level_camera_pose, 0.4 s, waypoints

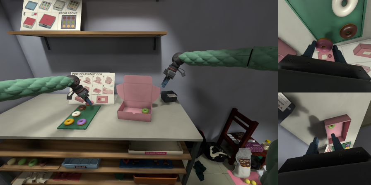R 186 279 741, -41 91 3, -13 -3 -99, 44. L -404 421 717, 22 94 26, -77 0 63, 55. Base. Camera 508, 0 42 91, 100 0 0
R547570435459591503487497401044 L399605429522594526423500563055 B500500500

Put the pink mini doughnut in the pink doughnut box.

L422602424524594525427500569055
